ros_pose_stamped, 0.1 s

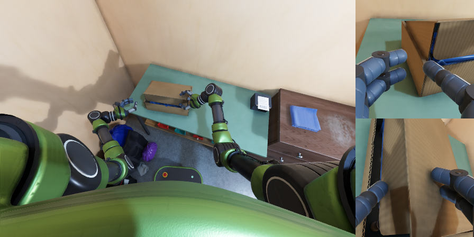R 602 14 920, 44 75 -50, 82 -12 56, 53, tips 0 -39 145, 12 26 146, -12 36 146. L 549 334 925, 87 -41 -28, -42 -91 0, 18, tips 0 18 146, 12 -17 147, -12 -17 146. Base. Camera 95 6 1661, 44 3 -90, 7 -100 0
right_pose: {position: {x: 0.6022, y: 0.0137, z: 0.9204}, orientation: {x: -0.560, y: -0.659, z: -0.494, w: 0.085}}
right_gripper: {position: 0.0530}
right_thumb: {thumb_x: 0.0000, thumb_y: -0.0390, thumb_z: 0.1451}
right_index: {index_x: 0.0115, index_y: 0.0265, index_z: 0.1456}
right_middle: {middle_x: -0.0115, middle_y: 0.0357, middle_z: 0.1464}
left_pose: {position: {x: 0.5491, y: 0.3338, z: 0.9251}, orientation: {x: 0.780, y: -0.174, z: 0.587, w: 0.129}}
left_gripper: {position: 0.0179}
left_thumb: {thumb_x: 0.0000, thumb_y: 0.0181, thumb_z: 0.1459}
left_index: {index_x: 0.0115, index_y: -0.0172, index_z: 0.1468}
left_middle: {middle_x: -0.0115, middle_y: -0.0166, middle_z: 0.1464}
base: {forward: 0.0000, left: 0.0000, turn_left: 0.000}

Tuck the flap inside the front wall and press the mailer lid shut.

right_pose: {position: {x: 0.5954, y: 0.0138, z: 0.9039}, orientation: {x: -0.548, y: -0.662, z: -0.507, w: 0.066}}
right_gripper: {position: 0.0552}
right_thumb: {thumb_x: 0.0000, thumb_y: -0.0410, thumb_z: 0.1451}
right_index: {index_x: 0.0115, index_y: 0.0295, index_z: 0.1466}
right_middle: {middle_x: -0.0115, middle_y: 0.0367, middle_z: 0.1464}
left_pose: {position: {x: 0.5510, y: 0.3326, z: 0.9299}, orientation: {x: 0.789, y: -0.174, z: 0.576, w: 0.129}}
left_gripper: {position: 0.0180}
left_thumb: {thumb_x: 0.0000, thumb_y: 0.0180, thumb_z: 0.1460}
left_index: {index_x: 0.0115, index_y: -0.0176, index_z: 0.1468}
left_middle: {middle_x: -0.0115, middle_y: -0.0161, middle_z: 0.1461}
base: {forward: 0.0001, left: 0.0000, turn_left: 0.000}
